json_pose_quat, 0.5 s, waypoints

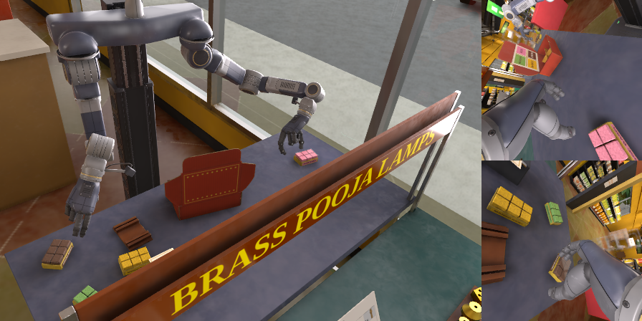R 452 -342 90, -16 -28 -95, 88 -47 -1, 70, tips 15 4 125, 24 89 125, 7 89 125, -10 41 66, -22 39 60. L 419 470 95, 35 -1 -94, 5 100 1, 70, tips 15 -4 125, 24 -89 126, 6 -89 126, -10 -40 66, -21 -39 59. Base. Camera 1360 -401 963, -66 45 -60, 51 86 7
{"right": {"position": [0.452, -0.342, 0.090], "rotation": [0.081, 0.845, 0.508, -0.144], "gripper": 0.070, "thumb": [0.015, 0.004, 0.125], "index": [0.024, 0.089, 0.125], "middle": [0.007, 0.089, 0.125], "ring": [-0.010, 0.041, 0.066], "little": [-0.022, 0.039, 0.060]}, "left": {"position": [0.419, 0.470, 0.095], "rotation": [0.176, 0.023, 0.984, -0.001], "gripper": 0.070, "thumb": [0.015, -0.004, 0.125], "index": [0.024, -0.089, 0.126], "middle": [0.006, -0.089, 0.126], "ring": [-0.010, -0.040, 0.066], "little": [-0.021, -0.039, 0.059]}, "base": [0.000, 0.000, 0.000]}

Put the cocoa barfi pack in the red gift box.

{"right": {"position": [0.471, -0.427, 0.065], "rotation": [0.098, 0.862, 0.462, -0.184], "thumb": [0.015, 0.004, 0.124], "index": [0.023, 0.089, 0.125], "middle": [0.006, 0.089, 0.125], "little": [-0.021, 0.039, 0.060]}, "left": {"position": [0.414, 0.560, 0.071], "rotation": [0.206, 0.013, 0.978, -0.003], "gripper": 0.069, "index": [0.023, -0.089, 0.126]}}
